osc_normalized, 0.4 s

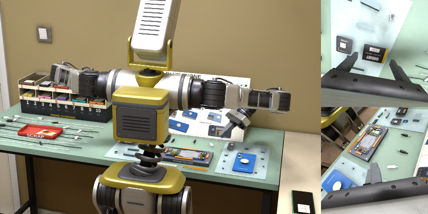R 403 -226 78, -45 62 -65, 81 59 0, 0. L 371 188 58, 0 0 -100, -3 100 0, 92. Base. Camera -1453 -405 871, 91 22 -34, 24 -97 1

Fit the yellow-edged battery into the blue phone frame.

[0.000, 0.000, 0.000, 0.000, 0.000, 0.000, 1.00, 0.005, 0.011, -0.130, -0.013, -0.002, -0.014, -0.67, 0.000, 0.000, 0.000]
